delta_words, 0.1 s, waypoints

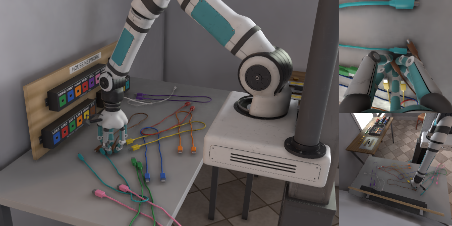R -186 691 1205, -2 100 -5, 34 6 94, 20, tips 0 -23 147, 13 -4 147, 9 12 147, -9 12 147, -14 -4 147. Base. Camera 707, 1 41 91, 100 -3 0

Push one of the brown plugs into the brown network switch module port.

R down 1 tipaway 0 close 1t500501500i495502500m500501499r500501499l503501499 B500499500
